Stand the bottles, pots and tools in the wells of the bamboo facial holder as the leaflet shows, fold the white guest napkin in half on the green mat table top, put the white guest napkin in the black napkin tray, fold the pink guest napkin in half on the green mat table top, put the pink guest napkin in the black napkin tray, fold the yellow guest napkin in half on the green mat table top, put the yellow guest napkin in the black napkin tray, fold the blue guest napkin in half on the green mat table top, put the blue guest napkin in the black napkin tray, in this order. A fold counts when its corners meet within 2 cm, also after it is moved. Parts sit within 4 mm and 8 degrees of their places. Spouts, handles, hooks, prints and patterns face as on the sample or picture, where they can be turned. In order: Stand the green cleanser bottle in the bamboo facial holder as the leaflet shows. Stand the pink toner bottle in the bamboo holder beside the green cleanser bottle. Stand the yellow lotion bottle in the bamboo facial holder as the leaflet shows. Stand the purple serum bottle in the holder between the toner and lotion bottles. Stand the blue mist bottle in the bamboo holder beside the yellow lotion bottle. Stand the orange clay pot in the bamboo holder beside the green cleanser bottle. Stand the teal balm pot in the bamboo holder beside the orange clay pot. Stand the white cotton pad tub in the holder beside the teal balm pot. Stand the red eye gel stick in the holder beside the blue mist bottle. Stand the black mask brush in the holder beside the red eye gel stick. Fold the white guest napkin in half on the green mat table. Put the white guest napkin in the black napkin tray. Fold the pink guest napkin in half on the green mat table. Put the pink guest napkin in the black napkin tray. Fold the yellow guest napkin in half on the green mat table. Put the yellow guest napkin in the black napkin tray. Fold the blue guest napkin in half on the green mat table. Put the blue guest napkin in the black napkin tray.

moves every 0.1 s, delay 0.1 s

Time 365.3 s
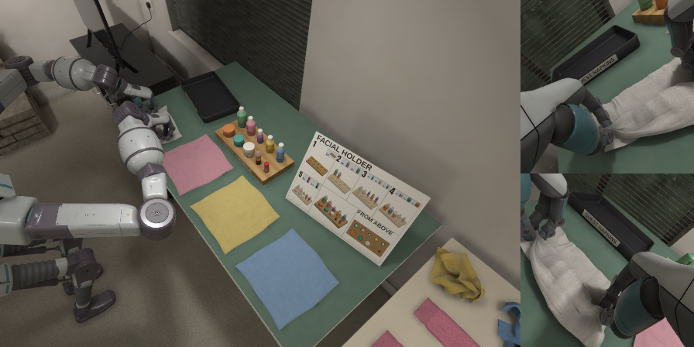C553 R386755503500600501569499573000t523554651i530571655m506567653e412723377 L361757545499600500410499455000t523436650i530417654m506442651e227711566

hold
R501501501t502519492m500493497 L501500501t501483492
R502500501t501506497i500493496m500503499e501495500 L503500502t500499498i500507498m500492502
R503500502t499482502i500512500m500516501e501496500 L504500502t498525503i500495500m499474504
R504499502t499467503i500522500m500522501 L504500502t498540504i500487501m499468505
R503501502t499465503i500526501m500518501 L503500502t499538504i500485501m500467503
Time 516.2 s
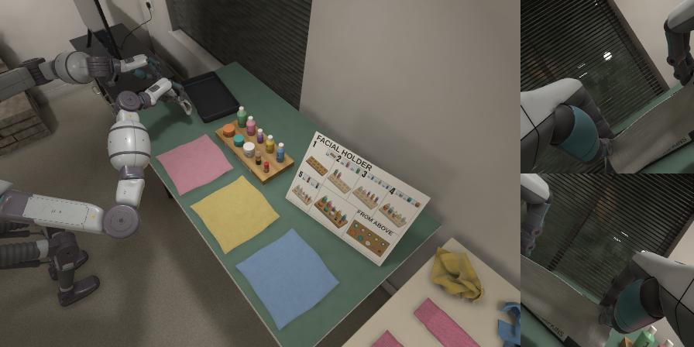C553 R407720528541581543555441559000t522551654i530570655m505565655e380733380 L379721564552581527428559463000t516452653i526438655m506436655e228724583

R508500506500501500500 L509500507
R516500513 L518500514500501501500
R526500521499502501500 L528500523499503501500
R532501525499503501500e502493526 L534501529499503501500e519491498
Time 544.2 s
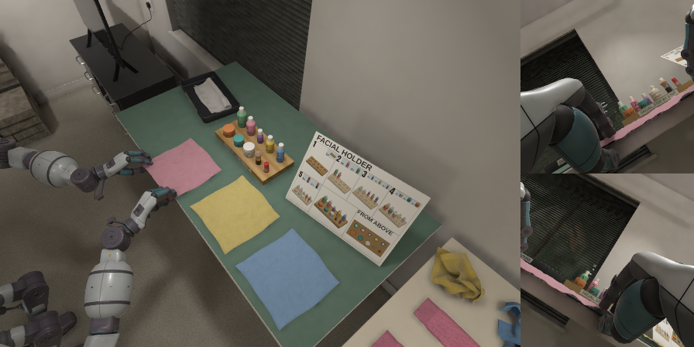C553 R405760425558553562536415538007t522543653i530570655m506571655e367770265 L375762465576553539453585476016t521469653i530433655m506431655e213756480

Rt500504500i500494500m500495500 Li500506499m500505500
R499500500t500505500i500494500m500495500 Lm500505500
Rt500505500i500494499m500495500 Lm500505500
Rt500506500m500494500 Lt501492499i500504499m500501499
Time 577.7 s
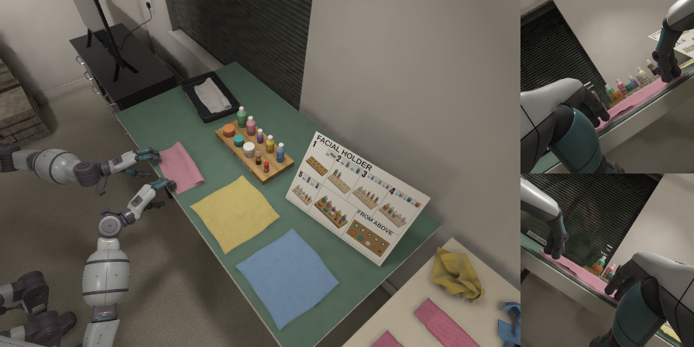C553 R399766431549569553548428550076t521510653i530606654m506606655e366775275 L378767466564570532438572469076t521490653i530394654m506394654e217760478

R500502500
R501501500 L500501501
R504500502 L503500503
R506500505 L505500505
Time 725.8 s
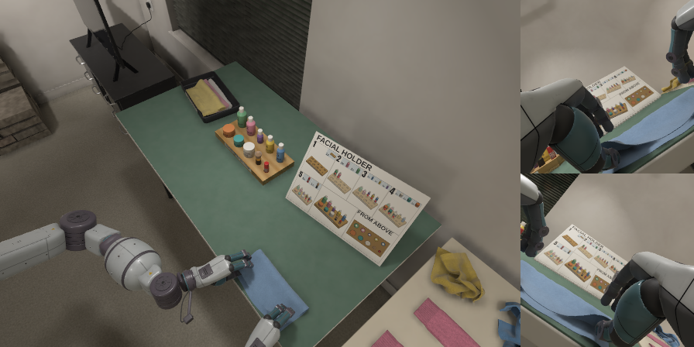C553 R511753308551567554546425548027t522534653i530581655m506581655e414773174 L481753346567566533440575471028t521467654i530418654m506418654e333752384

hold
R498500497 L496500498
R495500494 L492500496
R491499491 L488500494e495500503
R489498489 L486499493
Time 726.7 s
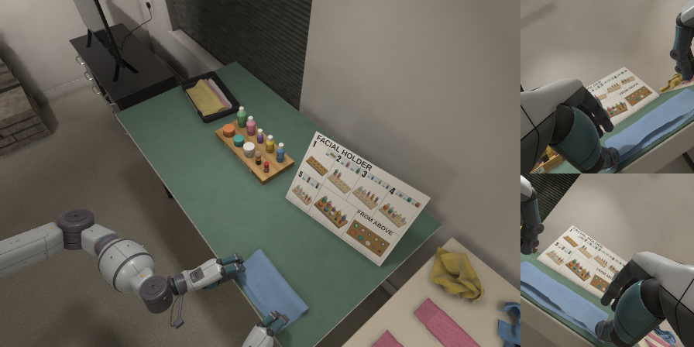C553 R505752302551568553547426549027t521535653i530581655m506581655e411772167 L474753343566568533439574470027t521466653i530419654m506418654e329753385

R492487494494500505500 L492488493496500507500e507488504
R494484497493500507500 L495484495495500509500e511482504
R496484499492500508500 L498484496495500510500e513482503
R497485499492500508500 L499486497495500509500e513484501
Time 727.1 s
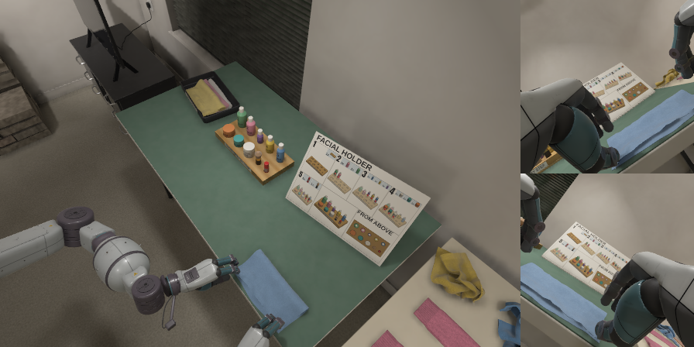C553 R501747300545576547552435555027t521535653i530581655m506581655e417763163 L470748340558576529432565466027t521466653i530419654m506418654e333748387

R498488499494500506500 L499488497496500507500
R498491499496500504500 L499490498497500505500
L500496499499500503500
R500498500499500501500
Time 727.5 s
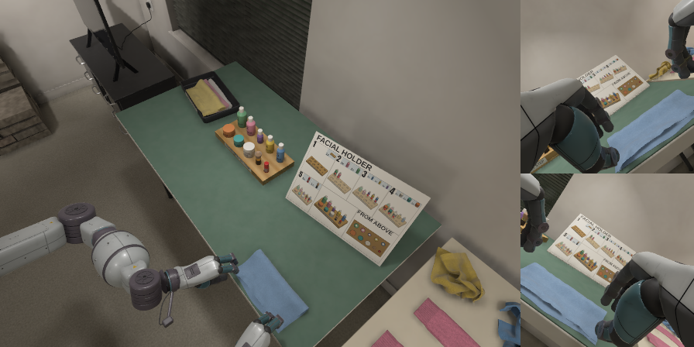C553 R500742299539582541557443560027t521535653i530581655m506581655e422758164 L469744338551582525426557463027t521466653i530419654m506418654e336744387

hold
hold
R501500501499500501500t500499500i500501500m500502500 L501499501499500502500t500502500i500498500m500498500
R503499502497500502500t500495500i500505500m500505500 L503499502498500504500t500505500i500494500m500494500
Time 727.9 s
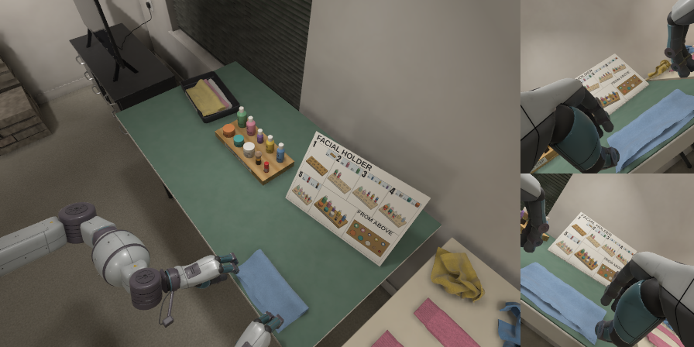C553 R500742299539583541557444560027t521535653i530581655m506581655e422758164 L470744338550583525426556463027t521466653i530419654m506418654e336744387

R506499504496500504500t500492500i500508500m500508500 L506499504497500505500t500509500i500491500m500491500
R507499505495500505500t500489500i500511500m500510500 L508499505497500506500t500511500i500489500m500489500
R507499506494500505500t500489500i500511500m500511500 L508499506496500507500t500511500i500489500m500489500
R507499506494500505500t500488500i500511500m500511500 L508498505496500507500t500511500i500489500m500489500
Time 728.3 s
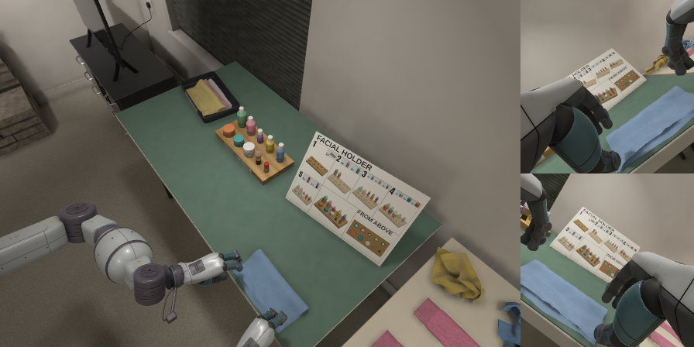C553 R502742301534587536560451563045t521526653i530591655m506591655e427754168 L472744340544587522422549461047t521476653i530408654m506408654e339741386

R507499506494500505500t500488500i500511500m500511500 L507499506496500507500t500512500i500489500m500489500
R508498506494500506500t500488500i500511500m500511500 L507498505497500507500t500512500i500489500m500489500e509488499
R508498506494500506500t500488500i500511500m500512500 L508499505496500507500t500512500i500489500m500489500e510488499
R507498505495500505500t500489500i500511500m500512500 L508499505496500507500t500511500i500489500m500489500
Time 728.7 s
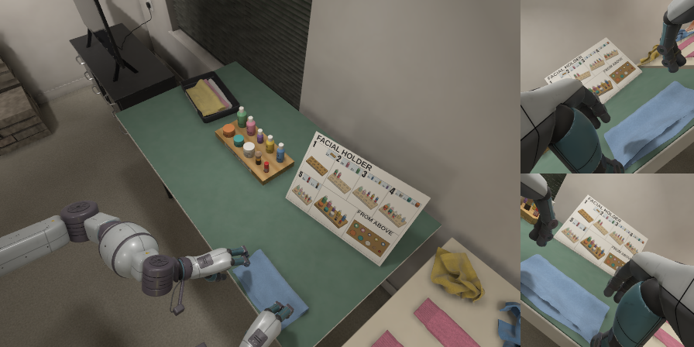C553 R504742303528592529563460567070t521513653i530603655m506603655e431751173 L474744342535592518418540459071t521488654i530396654m506396654e342738385

R507500505494500505500t500489500i500511500m500511500 L508499505496500507500t500511500i500489500m500489500
R507499506494500505500t500489500i500511500m500511500 L508498505497500506500t500512500i500489500m500489500
R507499506494500505500t500491500i500509500m500508500 L507499505497500507500m500492500
R507499506494501505500 L507500505496500507500
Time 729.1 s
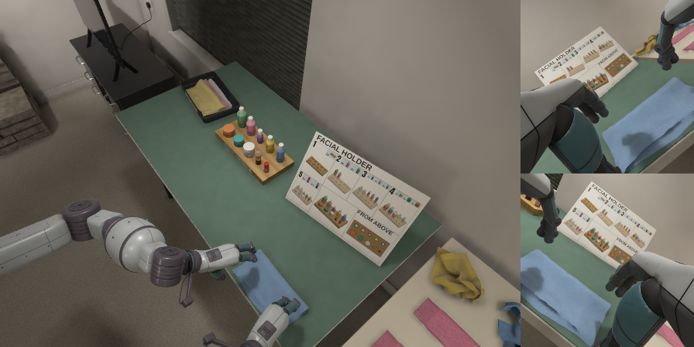C553 R507742305520596522566470570098t521499654i530617655m506617655e436748180 L477743343526596514414530457100t521502654i530382654m506382655e346734384

R508499505494501505500 L508498506496500507500
R507500506495500506500 L508499505496500507500
R507500506495500505500 L508499505496500507500
R507500506494500505500 L508500505496500507500
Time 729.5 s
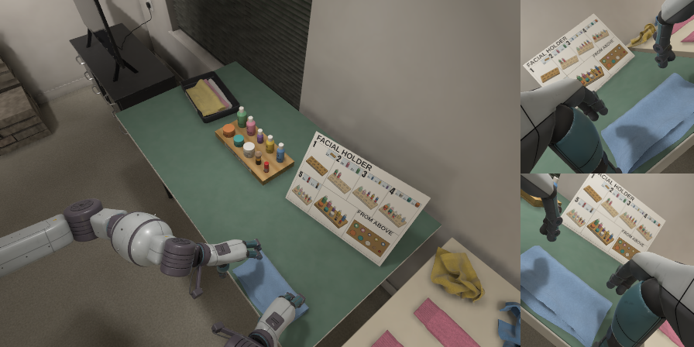C553 R510742307511598513568483572108t521494654i530623655m506622655e441744190 L480743346515599508412517456109t521507654i530378654m506378655e352730381

R507499506494500505500 L508500506497500506500
R507499506494500505500 L508500505497500506500e510488495
R508500505494500505500 L507501505497500507500
R508501506494500505500 L508500506496500507500
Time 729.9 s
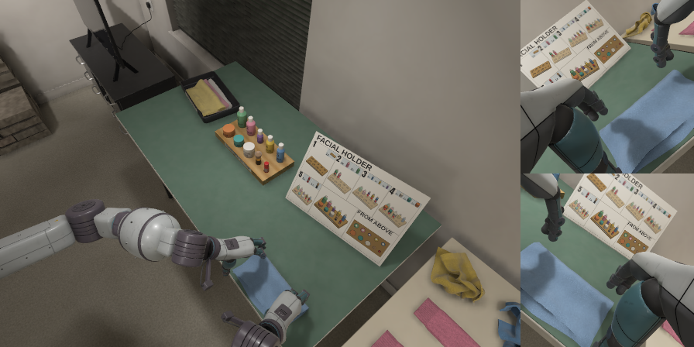C553 R512742309505600506568492573108t521494654i530623655m506622655e444741196 L483743347506600504411507456109t521507654i530378654m506378655e355727379

R509502507495500504500 L510501507497500506500
R511502509496500504500 L512502508498500504500
R512503509497501503500 L512504509498500503500
R512504509497501503500 L512505509498500504500
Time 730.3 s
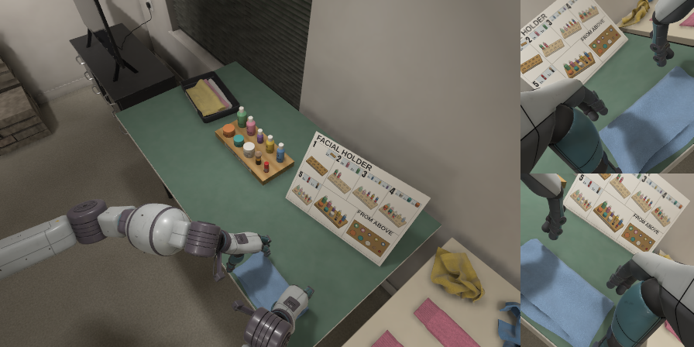C553 R516743312497600498568503573108t521494654i530623655m506622655e447737206 L487744350497600499410497456109t521507654i530378654m506378655e361722375

R511507509497500503500e504491516 L511506509498500504500
R511508508497500502500 L511507508498500503500
R509510507498500501500 L508511506499500502500
R506513505499500501500 L506513505
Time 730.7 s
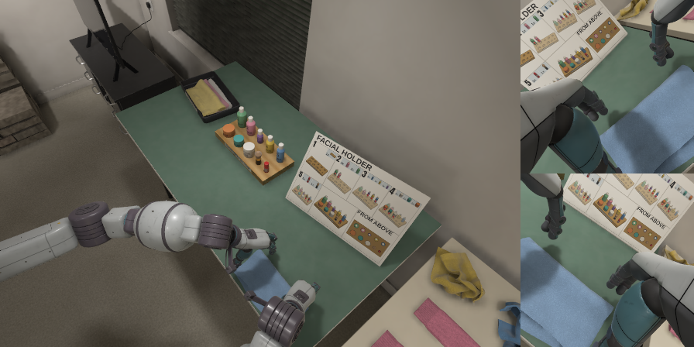C553 R520746315494600494569509572108t521494654i530623655m506622655e448734213 L491747353491600496411490456109t521507654i530378654m506378655e364720371

R503514502 L503514502500500500500
R501515500 L501515501
R500514500 L500514499
R500513500 L500513500
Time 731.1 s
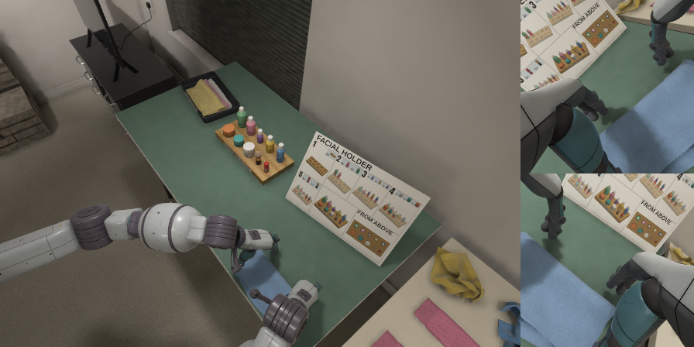C553 R522751316493599493568510572108t521494654i530623655m506622655e448736213 L492753354491599496411490456109t521507654i530378654m506378655e364723370

R500509500 L500509500
R500507500 L500507500
hold
L500502500
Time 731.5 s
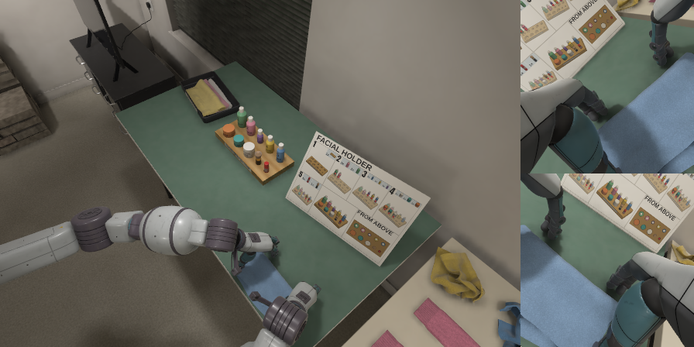C553 R522755316493600493568510572108t521494654i530623655m506622655e447738213 L492756354491599496411490456109t521507654i530378654m506378655e364724370

hold
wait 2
R498501499 L499501499
R497503498 L497502498
R496503497 L496502497e497500504
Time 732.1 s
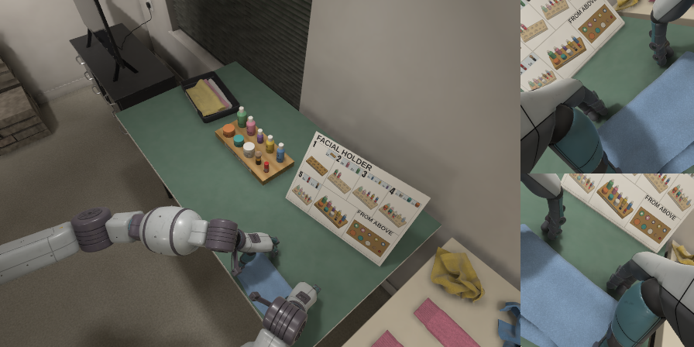C553 R521755316493600493568510572108t521494654i530623655m506622655e447738212 L492757354491600496411490456109t521507654i530378654m506378655e363724370

R495503496 L495502496
R494501495 L494501496
R493501494 L493501495
R493501495 L493501495
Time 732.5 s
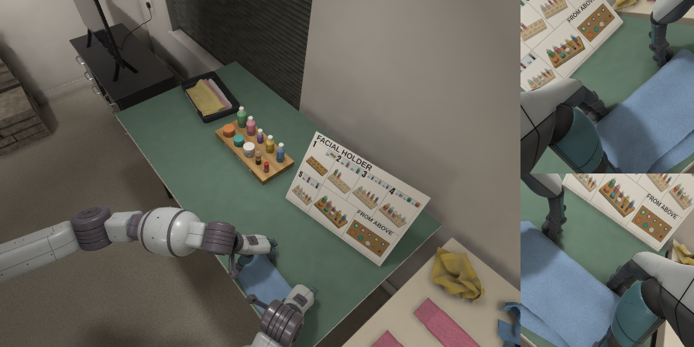C553 R519756314493600493568510572109t521494654i530623655m506622655e446739209 L490757353491600496411490456109t521507654i530378654m506377654e362726372

R493501495 L494501495m500501500
R493500495 L494500495
R494500495 L494500495m500502500
R494500495 L493500494
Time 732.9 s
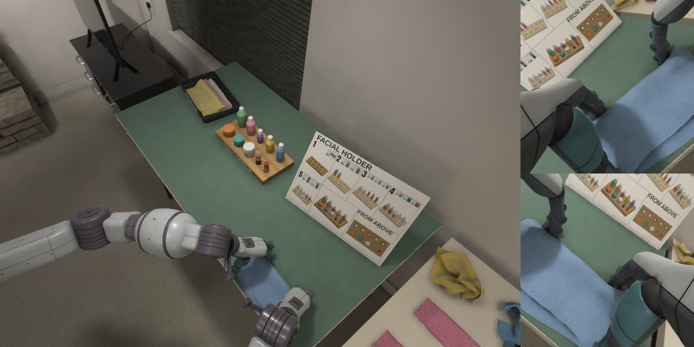C553 R516756312493600493569509572109t521494654i530623655m506623655e446740207 L487757351491600496411491456109t521507654i530378654m506377654e360727373

R493500495 L493500495
R494501495i500499500 L494500496
R494501496i500499499 L495501497
R496500497 L496501497m500499500
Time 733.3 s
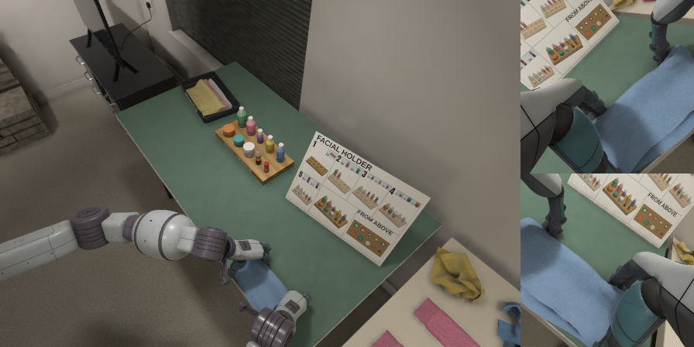C553 R514756310493600493569509572109t521494654i530622655m506622655e445741203 L484757349491600496411490456108t521507654i530378654m506378654e359728374

R497500498 L497501497
hold
hold
Ri500500501 L500500500m500501500
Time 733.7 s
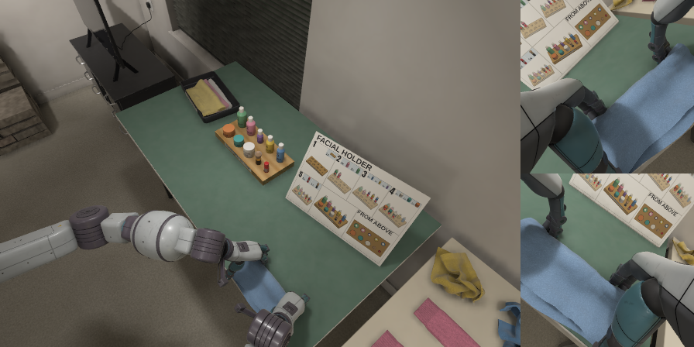C553 R513756309493600493569510572108t521494654i530622654m506622655e445742202 L483757348491600496411490456109t521507654i530378654m506377654e358729374

hold
R499501499 Lm500502501
L499500499
R497500498 L498501498
R496500497499500500500 L497501498
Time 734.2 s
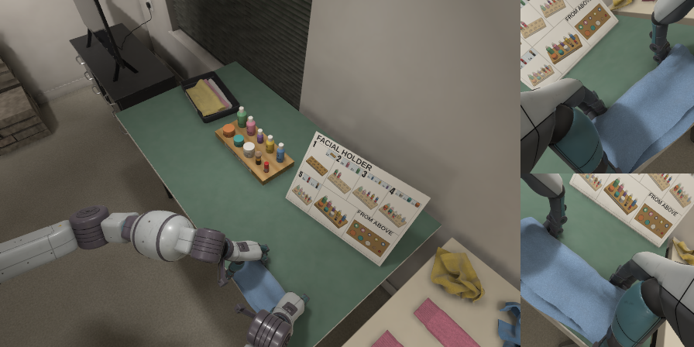C553 R512756309493600493568509572109t521494654i530622655m506623655e444742202 L483757348491600496411490456109t521507654i530378654m506377655e358729374

R495500496 L496501497
R495501496 L495501496
R494501495 L495501496
R494501495 L495501496m501502500
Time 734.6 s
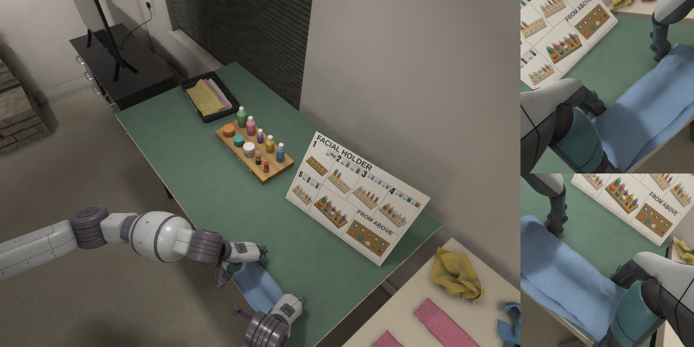C553 R510756308493600493569510572108t521494654i530622655m506622655e444742200 L482757347491600496411491456109t521507654i530378654m506377655e357730375

R495500496 L496501496m501503500
R495500497 L496501496
R496500497 L496501498m500502500
R497501497 L497501498
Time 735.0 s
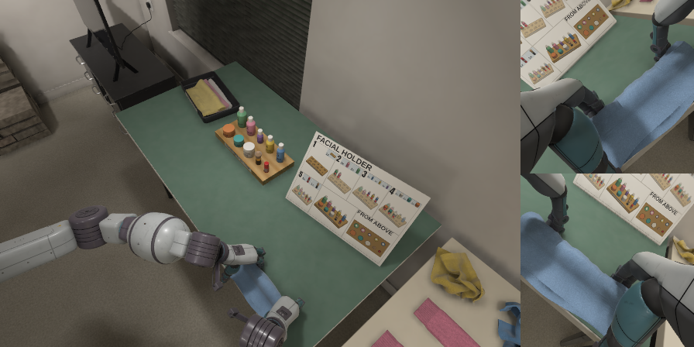C553 R508756306493600493569510572109t521494654i530622655m506623655e443743198 L480757345491600496411491456109t521507654i530378654m506378655e357731375

R498501497 L498501499
hold
Lm500502500
hold
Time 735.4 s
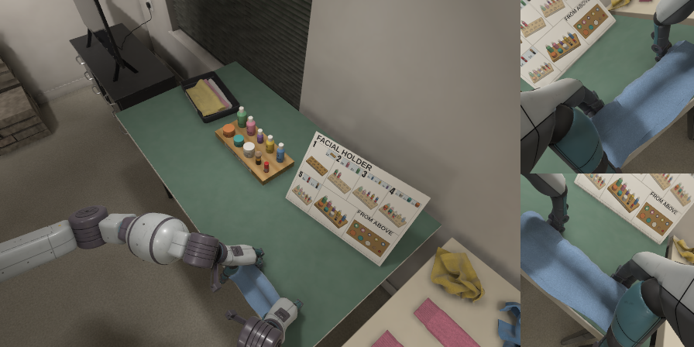C553 R507756305493600493568510572109t521494654i530622655m506623655e443743197 L479757345491600496411490456109t521507654i530378654m506378654e356731376

hold
R502500502t500502500i500497500m500497500 L502500501t500498500i500505500m500504500
R504500504t500506500i500494500m500493500 L504500503t500495499i500508500m500507500
R507500506t500509500i500491500m500490500 L506500505t500492499i500510500m500510500
R508500506t500510500i500490500m500490500 L507499506t500490499i500506500m500505500e504493499
R509499507t500503500i500497500m500495500 L508499506t500495500i500505500m500505500
